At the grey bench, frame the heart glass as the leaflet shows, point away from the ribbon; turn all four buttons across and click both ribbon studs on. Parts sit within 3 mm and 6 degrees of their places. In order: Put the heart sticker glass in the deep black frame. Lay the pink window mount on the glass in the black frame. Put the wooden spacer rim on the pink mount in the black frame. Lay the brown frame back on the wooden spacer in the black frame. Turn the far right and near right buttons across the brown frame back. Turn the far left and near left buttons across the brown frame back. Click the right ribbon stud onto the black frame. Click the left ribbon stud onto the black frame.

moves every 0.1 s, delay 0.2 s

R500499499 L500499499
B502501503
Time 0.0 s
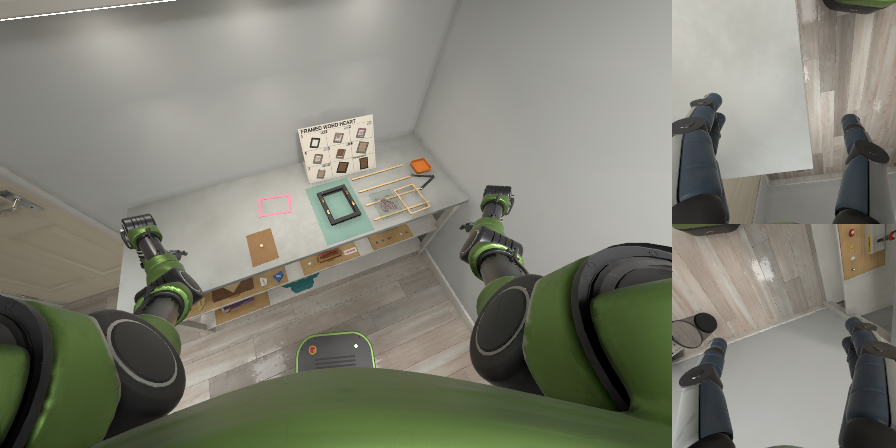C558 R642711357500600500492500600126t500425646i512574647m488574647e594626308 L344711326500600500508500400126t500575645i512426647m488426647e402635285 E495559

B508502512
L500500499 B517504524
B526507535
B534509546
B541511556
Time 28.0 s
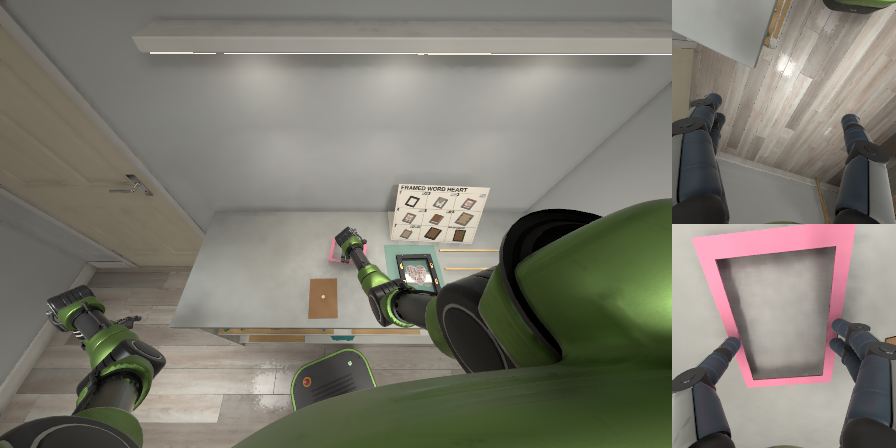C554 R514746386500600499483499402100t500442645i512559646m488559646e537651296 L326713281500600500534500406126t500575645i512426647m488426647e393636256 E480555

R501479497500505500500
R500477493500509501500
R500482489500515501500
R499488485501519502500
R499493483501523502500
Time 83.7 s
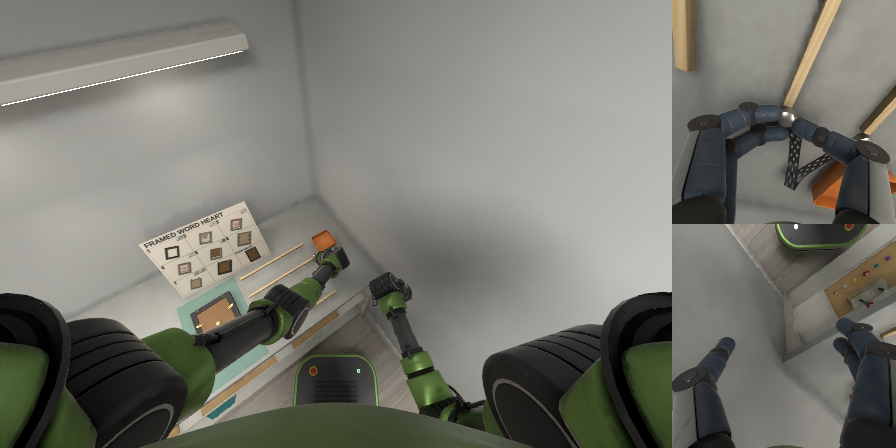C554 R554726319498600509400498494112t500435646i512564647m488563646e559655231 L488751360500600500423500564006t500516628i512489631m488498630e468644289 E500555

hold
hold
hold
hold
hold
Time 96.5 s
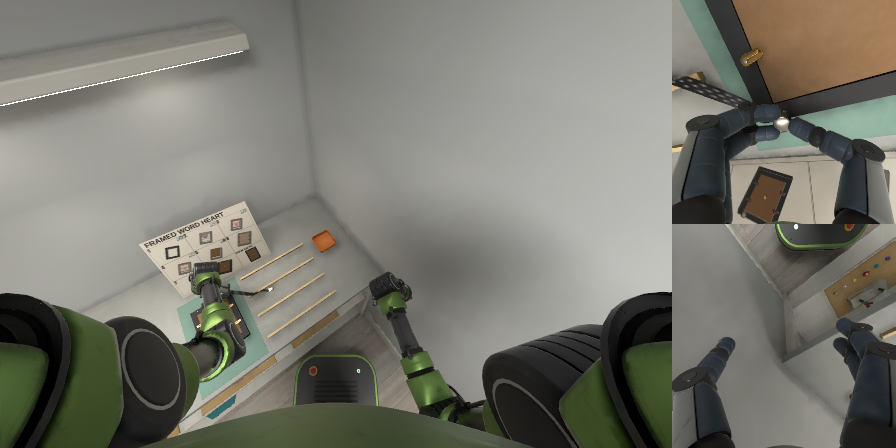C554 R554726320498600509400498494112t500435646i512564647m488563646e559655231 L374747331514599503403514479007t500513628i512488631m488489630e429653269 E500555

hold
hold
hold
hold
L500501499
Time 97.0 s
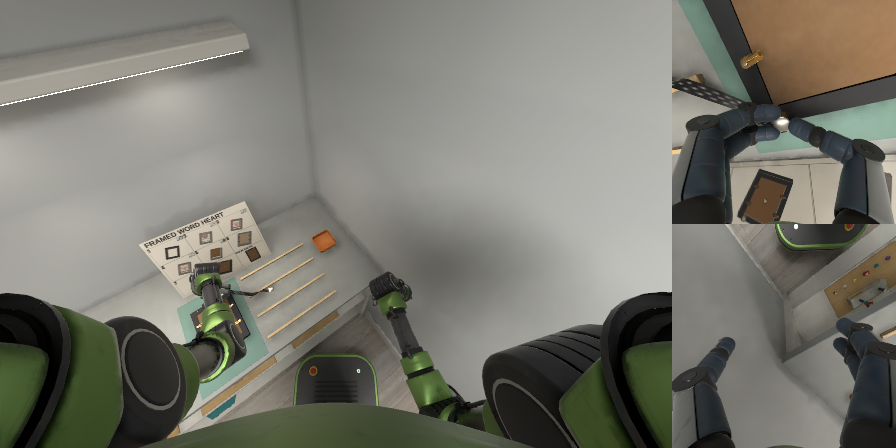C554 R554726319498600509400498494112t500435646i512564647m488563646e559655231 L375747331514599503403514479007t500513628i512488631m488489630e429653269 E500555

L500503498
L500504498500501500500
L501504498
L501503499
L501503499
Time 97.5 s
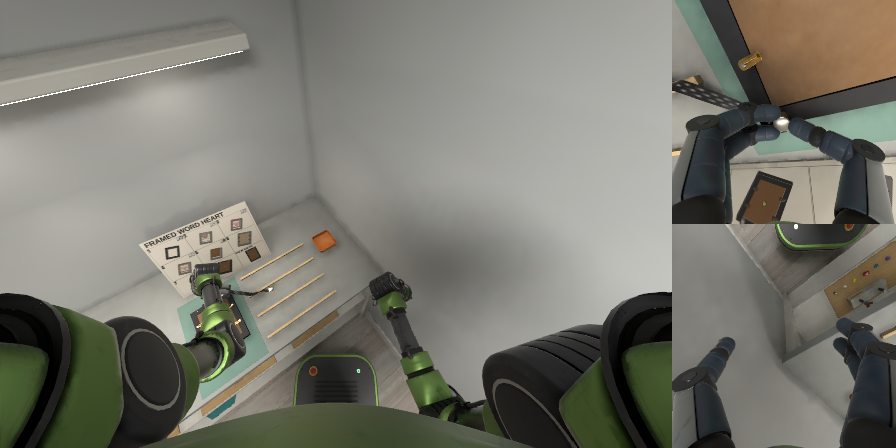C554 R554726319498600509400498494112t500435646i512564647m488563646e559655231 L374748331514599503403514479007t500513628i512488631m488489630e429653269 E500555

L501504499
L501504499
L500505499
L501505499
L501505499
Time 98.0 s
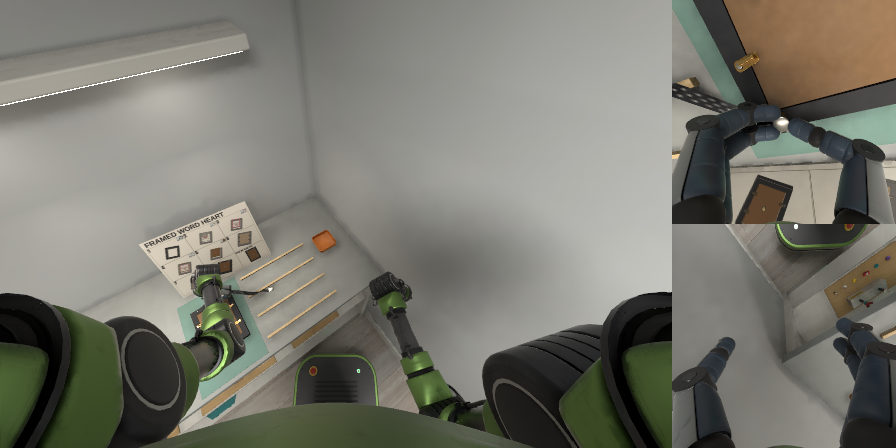C554 R554726319498600509400498494112t500435646i512564647m488563646e559655231 L374749331514599503403514480006t500512627i512488631m488489630e428652270 E500555

L501505499
L501505499500500499500
hold
hold
L501502499
L501499499
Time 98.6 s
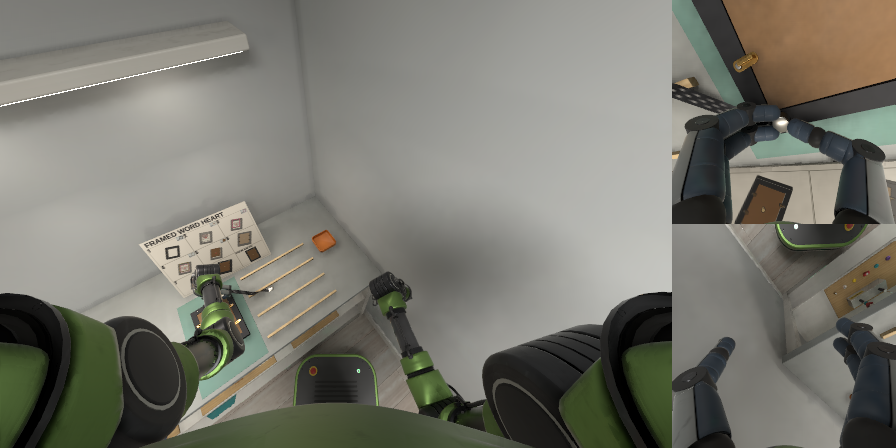C554 R554726320498600509400498494112t500435646i512564647m488563646e559655232 L374750331514599503403514480006t500512626i512488630m488489630e428652271 E500555

L501496499
L501494499
hold
hold
hold
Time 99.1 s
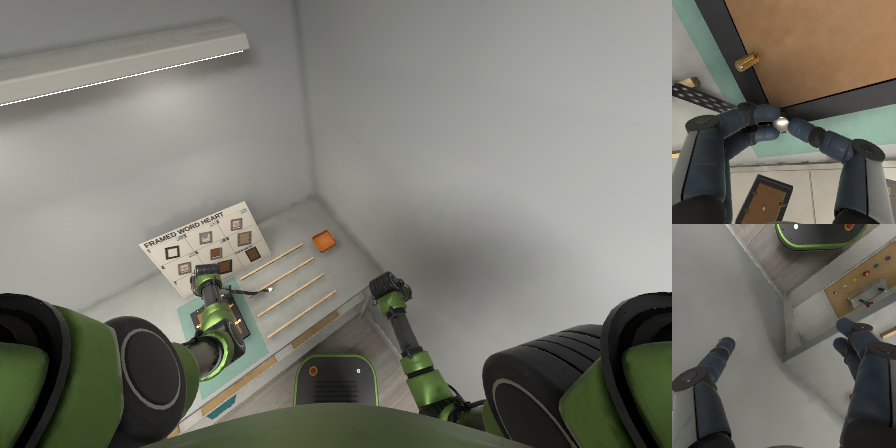C554 R555726319498600509400498494112t500435646i512564647m488563646e560655231 L375749331515599503403515480007t500512627i512488631m488489630e429653269 E500555

L500498499
hold
hold
hold
L501493499
L501487498
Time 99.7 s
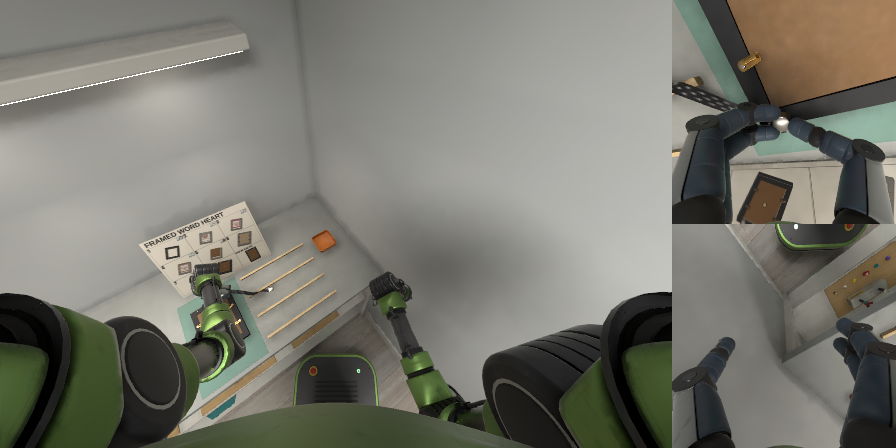C554 R554726319498600509400498494112t500435646i512564647m488563646e559655231 L374748331515599503403515480007t500512627i512488631m488489630e429653269 E500555

L505481492
L510480484
L519483470
L526486457
L531489448
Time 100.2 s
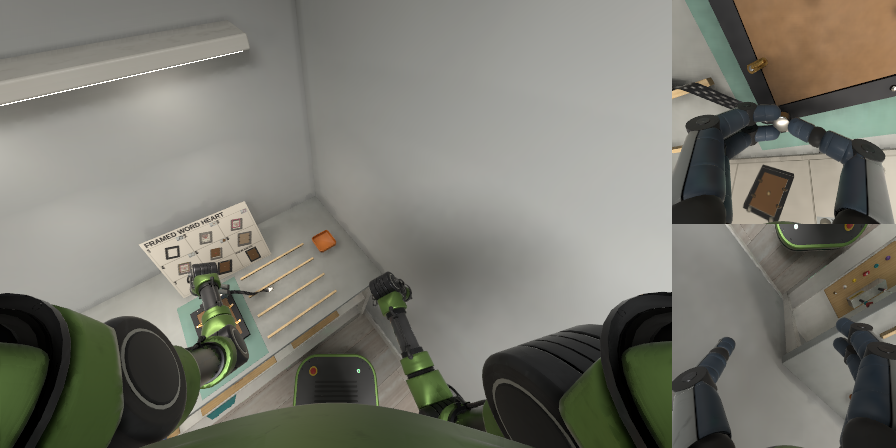C554 R555726319498600509400498494112t500435646i512564647m488563646e559655231 L376742328514599503403515480007t500512627i512488631m488489630e434655262 E500555

L532490446
L528491447
L522493449
L511495453
L501497456
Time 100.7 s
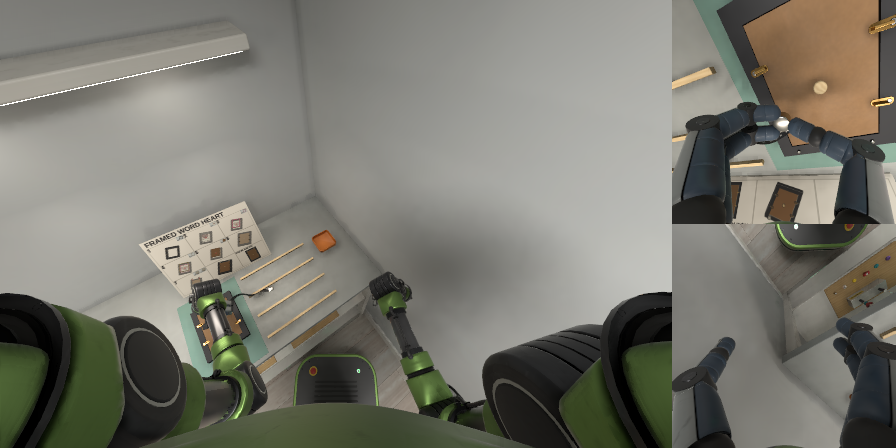C554 R554726320498600509400498494112t500435646i512564647m488563646e559655231 L388738307514599503403515480007t500512627i512488631m488489630e449656242 E500555

L488499459
L478500461
L470501464
L468502466
L473502472
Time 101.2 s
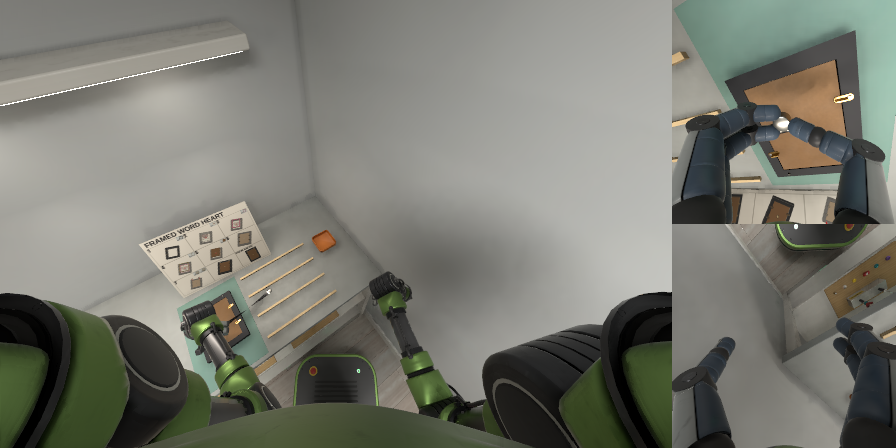C554 R554726320498600509400498494112t500435646i512564647m488563646e559655231 L385737289515599503403515480007t500512627i512488631m488489630e457655238 E500555

L480501479
L489501488
L495500494
hold
hold
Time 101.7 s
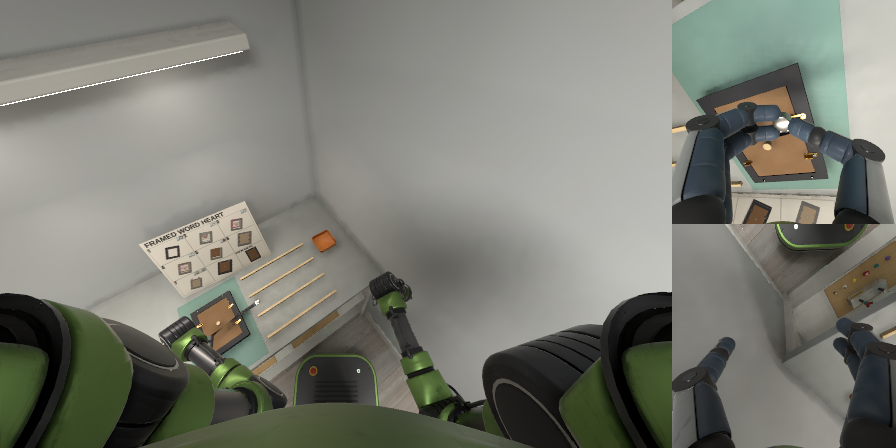C554 R554726320498600509400498494112t500435646i512564647m488563646e559655231 L376738280515599503403515480007t500512627i512488631m488489630e457656241 E500555

hold
hold
L504500504500501500500
L510500511500502500500
L519500523500505500500
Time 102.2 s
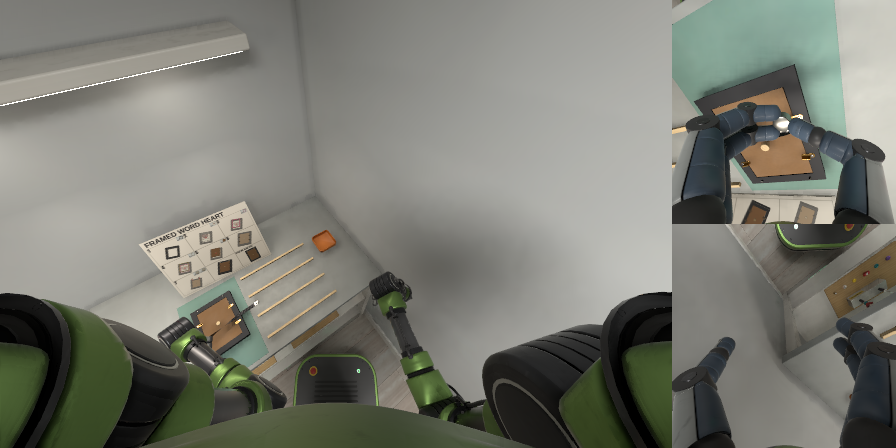C554 R554726320498600509400498494112t500435646i512564647m488563646e559655231 L376738280515599503403515480007t500512627i512488631m488489630e457656241 E500555

L527500534500507500500
L534500542500509500500
L537500546500509500500
L538500548501510500500
L537500549501510500500
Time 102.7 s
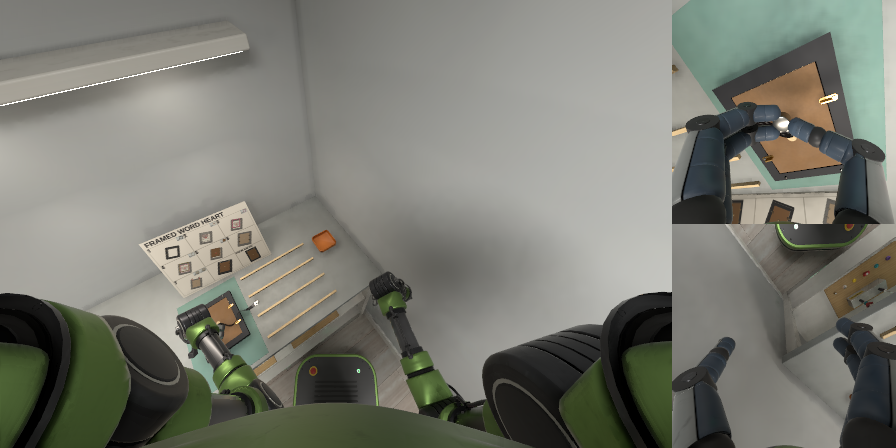C554 R554726320498600509400498494112t500435646i512564647m488563646e559655231 L387738294514599501402514490007t500512627i512488631m488489630e455655237 E500555

L533501549501509499500
L527502549501508499500
L516503550501508499500
L505505550501507499500
L491506551500506499500
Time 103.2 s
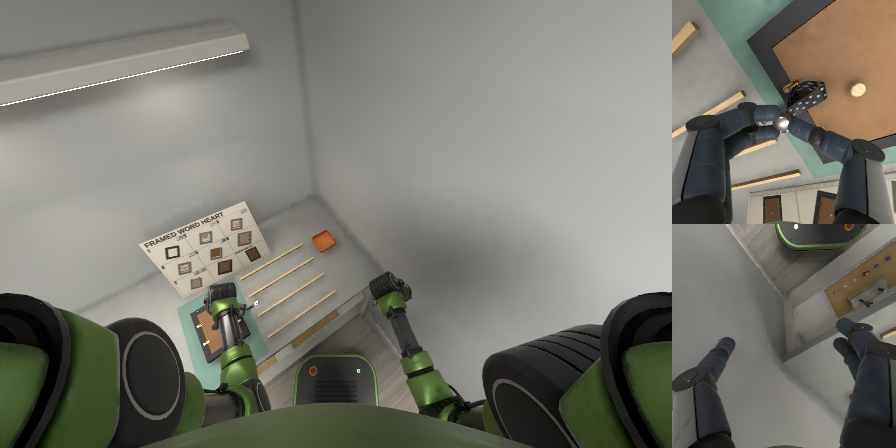C554 R554726320498600509400498494112t500435646i512564647m488563646e559655231 L400739315514599499401514503007t500512627i512488631m488489630e448656241 E500555

L480508550500504499500
L472509549
L468511545501501500500
L465514541501499500500
L464515535501497501500
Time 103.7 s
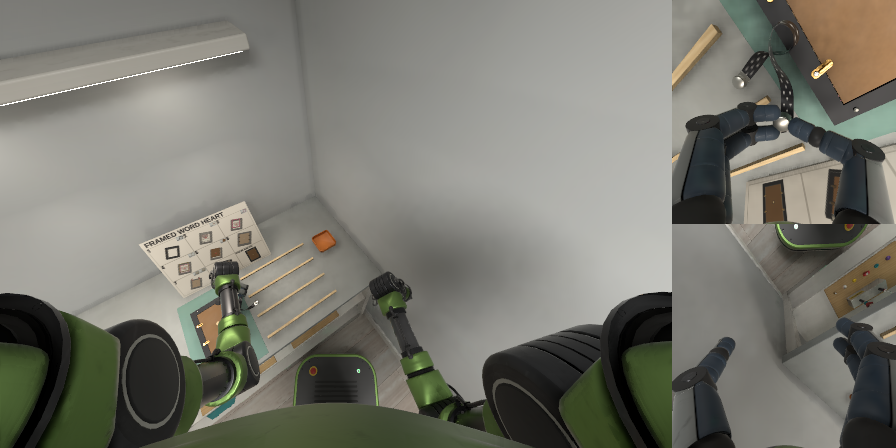C554 R554726319498600509400498494112t500435646i512564647m488563646e559655231 L392743336515599498402515509007t500512627i512488631m488489630e437655263 E500555

L463514524501493501500
L465511511500490501500
L466508497500487500500
L469505487500485500500
L477501480500486501500
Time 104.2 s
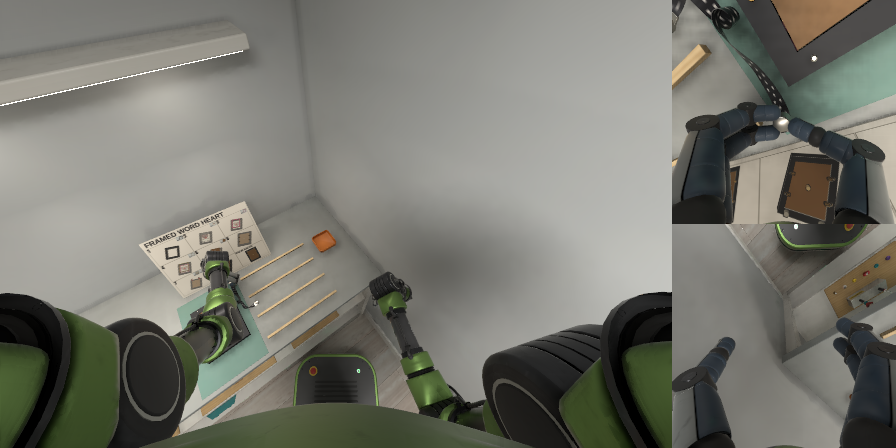C554 R555726319498600509400498494112t500435646i512564647m488563646e559655231 L377749345515599500401515498007t500512627i512488631m488489630e425648281 E500555

L486497478500488501500
L496494477500491501500
L502492478500492500500
L508493480
L510495482
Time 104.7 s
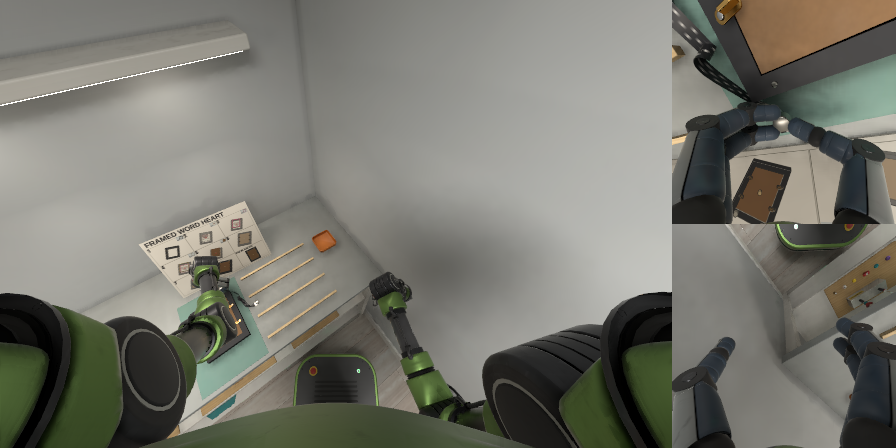C554 R555726319498600509400498494112t500435646i512564647m488563646e560655231 L371748337514599502403515482007t500512627i512488631m488489630e424650277 E500555

L511498484
L509498487
L506498491
hold
hold
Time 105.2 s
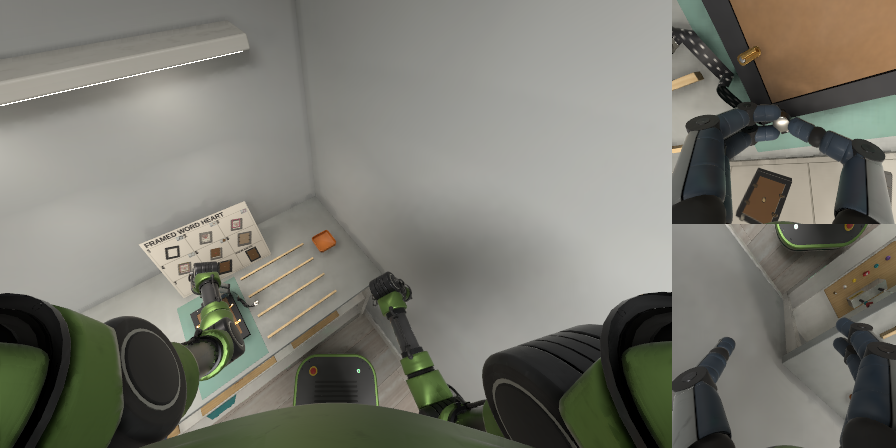C554 R554726319498600509400498494112t500435646i512564647m488563646e559655231 L374747331514599503403515479007t500512627i512488631m488489630e429653270 E500555

L501500499
hold
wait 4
L500501499500501500500
L500503499500503500500
L500504499
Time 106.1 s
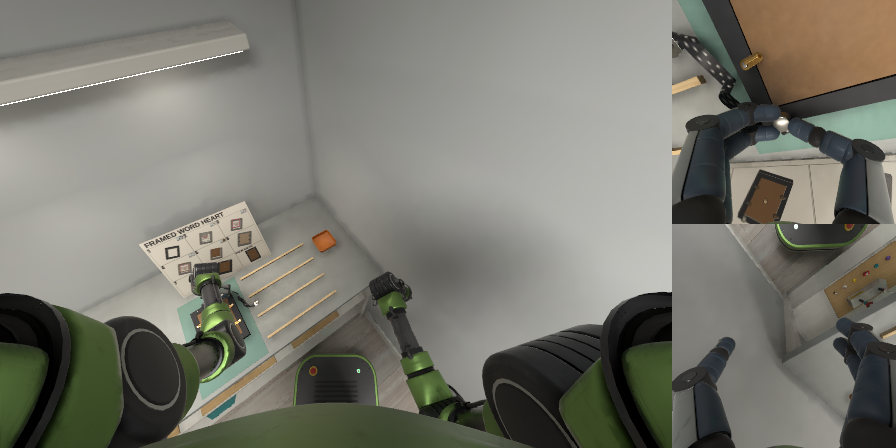C554 R554726319498600509400498494112t500435646i512564647m488563646e559655231 L374747331515599502403515480007t500512627i512488631m488489630e429653269 E500555

L501504499
L501504499
L501504499
L500504499
L500503499
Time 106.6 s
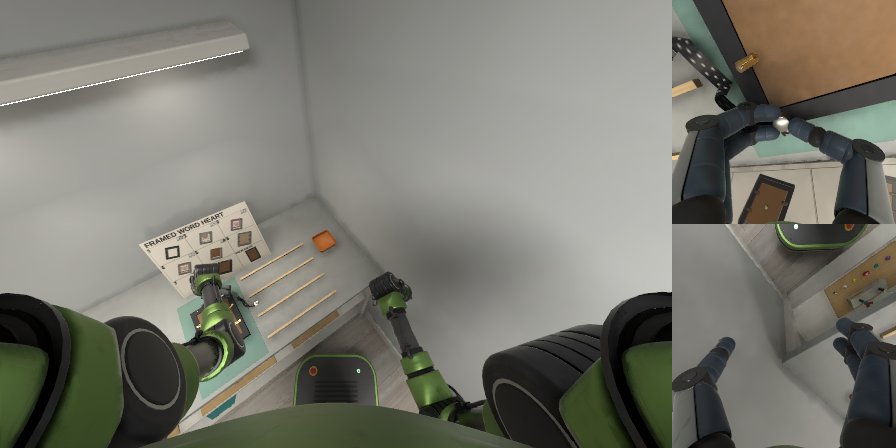C554 R554726319498600509400498494112t500435646i512564647m488563646e559655231 L375749331515599502403515482007t500512627i512488631m488489630e429652270 E500555

L500505499
L501506499
hold
L501505499
hold
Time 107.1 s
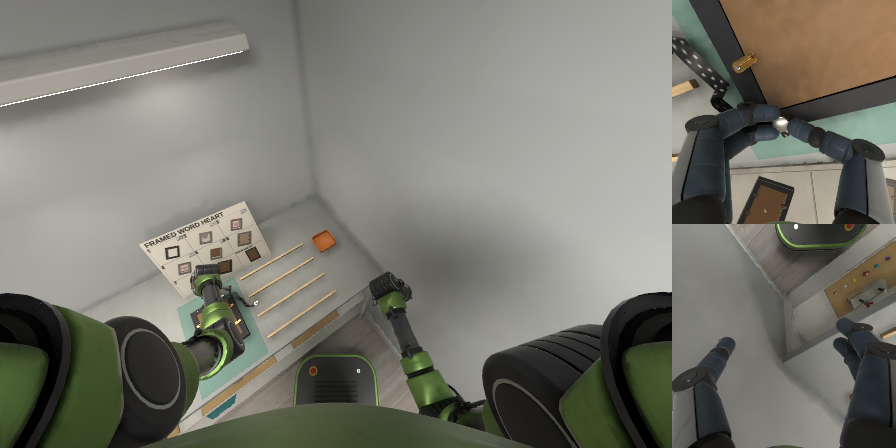C554 R554726320498600509400498494112t500435646i512564647m488563646e559655232 L374750331514599502403514482006t500512626i512488631m488489630e427652271 E500555

hold
L501502499
L501499499
L501496499
L501494499
L501494499
L500494499
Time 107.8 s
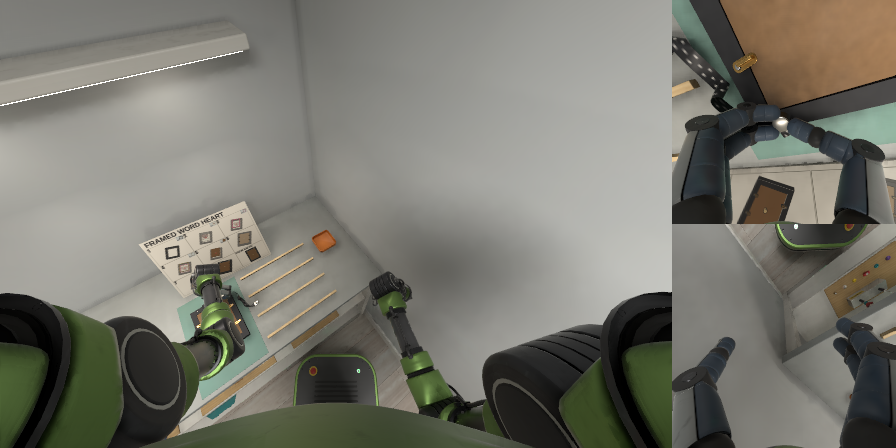C554 R555726319498600509400498494112t500435646i512564647m488563646e559655231 L375749331515599502403515482006t500512627i512488631m488489631e429652270 E500555

hold
hold
hold
hold
L501500499
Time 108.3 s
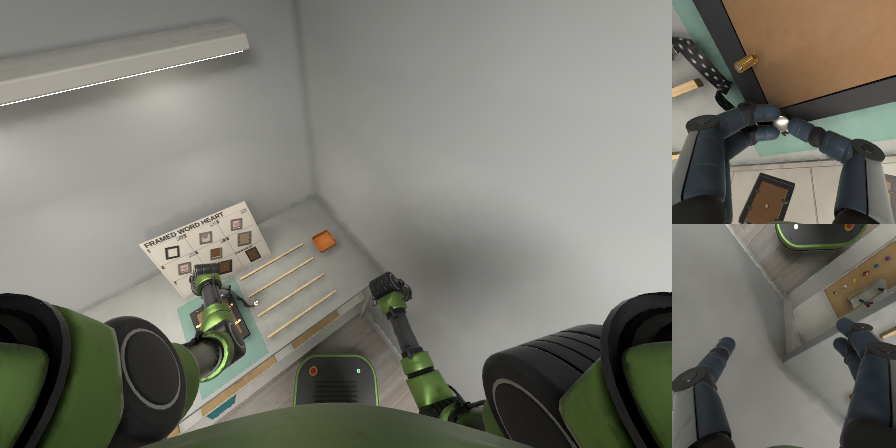C554 R555726319498600509400498494112t500435646i512564647m488563646e559655231 L374748331515599502403515482006t500512627i512488631m488489631e429653269 E500555

L501501499
L501502499
L501503499i500506497m500505497
Lt500499500i500502498m500501498
Lt500506501i500495499m500494499
Lt500510502i500490499m500490500
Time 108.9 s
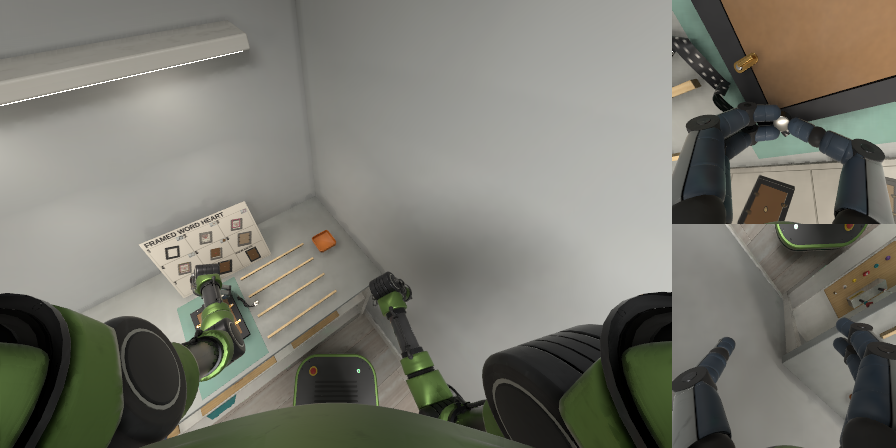C554 R554726319498600509400498494112t500435646i512564647m488563646e559655231 L374749331515599502403515482007t500512627i512488631m488489631e428652270 E500555

Lt500511503i500490500m500489501
Lt500511503
Lt500509503m500497500
Lt500509503i500499500
L500501498t500508503
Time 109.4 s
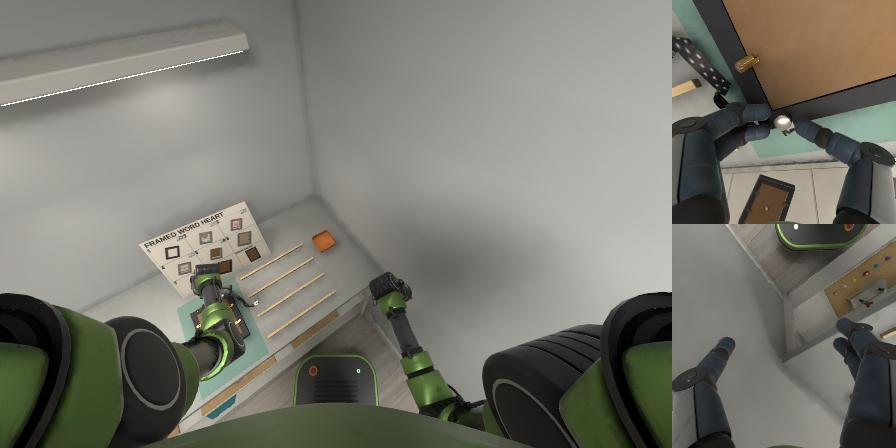C554 R554726320498600509400498494112t500435646i512564647m488563646e559655231 L374749331514599502403514482026t500521628i512478631m488478631e428652270 E500555

L500496498
L500490498t500507504
L502484498500498500500
L504481499500496500500t500500501i500499500m500499500
L509484498500490501500t500496498
L513490497499485501500
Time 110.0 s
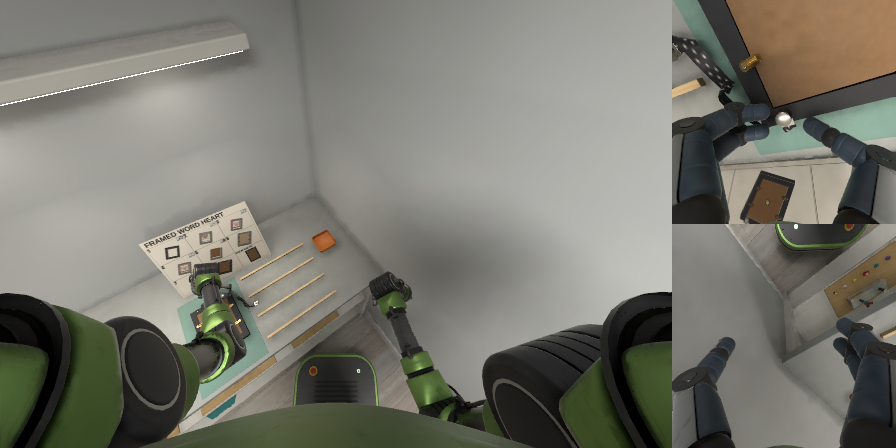C554 R555726319498600509400498494112t500435646i512564647m488563646e560655231 L375745330514599502403514481034t500529632i512478631m488478631e431653268 E500555

L517496496499481501500
L518499496498479501500
L519500497498477501500t500499500
L520501497498476501500
L520501496498476501500
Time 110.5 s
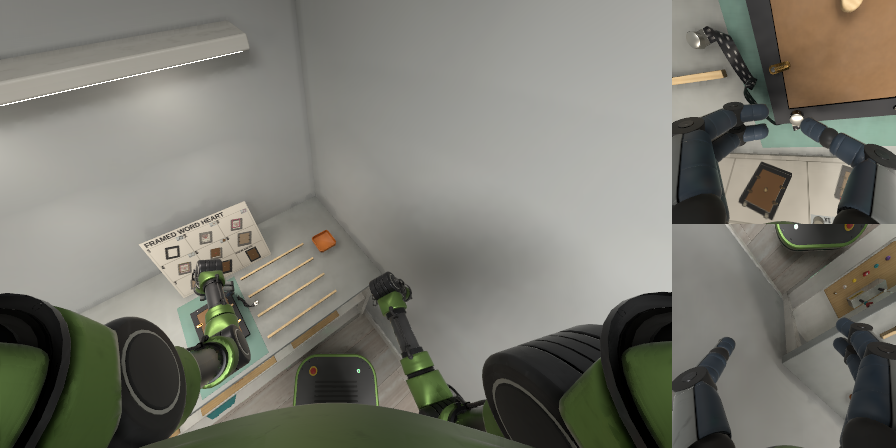C554 R554726319498600509400498494112t500435646i512564647m488563646e559655231 L380742330512599504410512458031t500525629i512477631m488477631e433654267 E500555

L520501496498477501500
L520500495498477501500
L520500496498477500500
L519501496498477500500
L519501496498477500500
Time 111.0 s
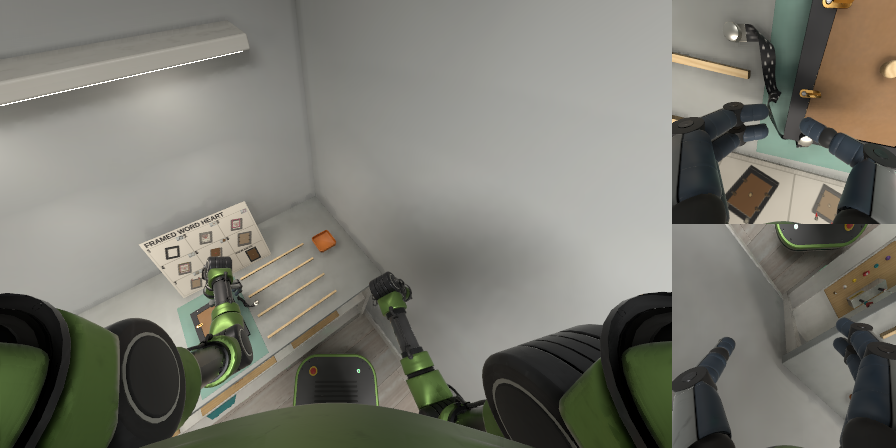C554 R554726319498600509400498494112t500435646i512564647m488563646e559655231 L389743328508600505430509430030t500524630i512477631m488477631e434654267 E500555

L519501496498477501500
L520501496498477501500
L520501496498477501500
L520501496498477501500
L519501496498477501500
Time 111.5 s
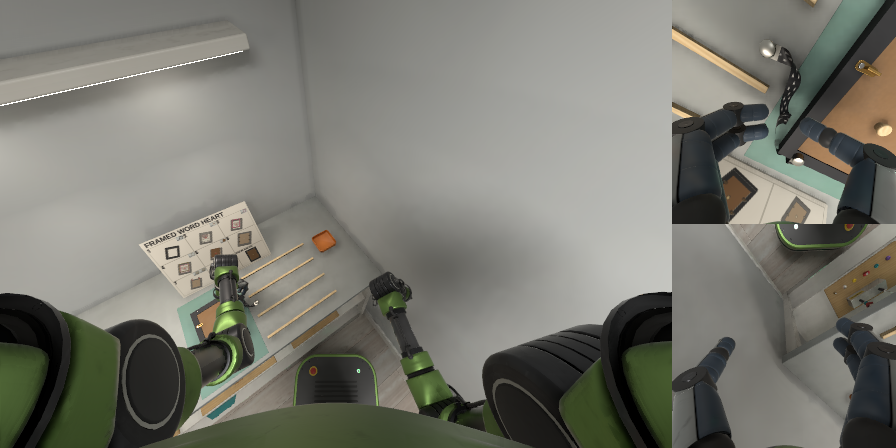C554 R554726319498600509400498494112t500435646i512564647m488563646e559655231 L397744327505600505458506410030t500524630i512477631m488477631e435654268 E500555

L518502496498477500500
L517503497498477500500
L516504497498476500500
L515505497498476501500
L515505497498477501500
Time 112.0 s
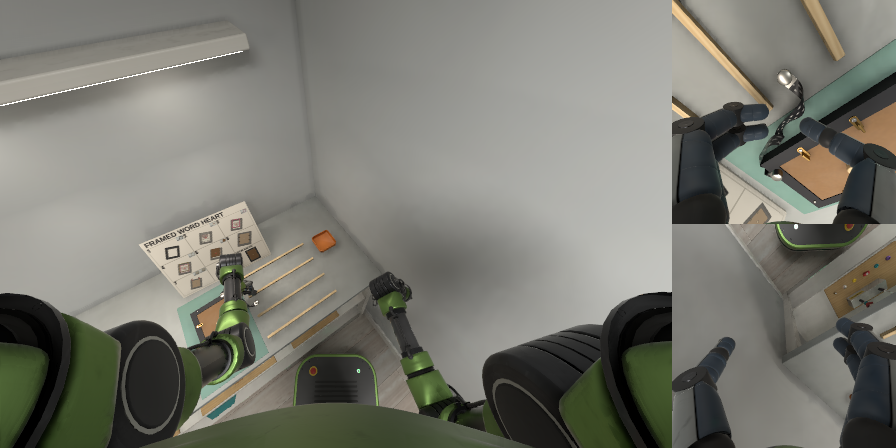C554 R554726319498600509400498494112t500435646i512564647m488563646e559655231 L404745326502600503491503401030t500524630i512477631m488477631e436654269 E500555

L515505497498477501500
L515504497498478501500
L512505497498482500500
L508505498499489500500
L504504499500495500500
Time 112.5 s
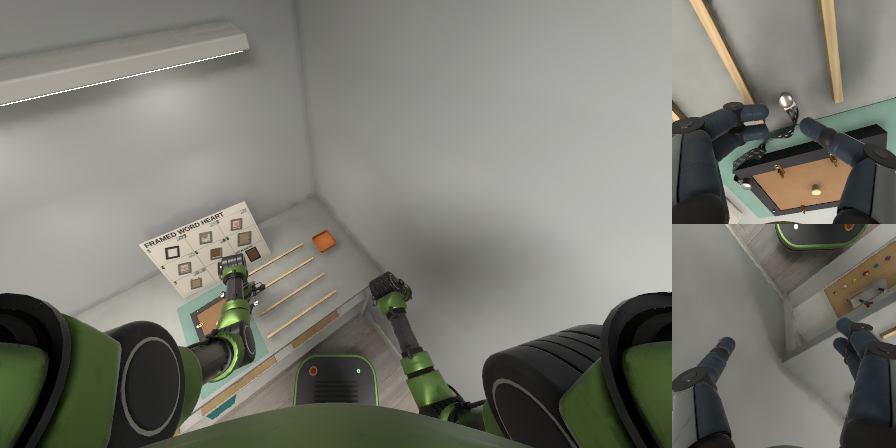C554 R554726319498600509400498494112t500435646i512564647m488563646e559655231 L411747325500600500525500403030t500524630i512477631m488477631e436654270 E500555

hold
hold
hold
hold
L500504499
L501508499500501500500
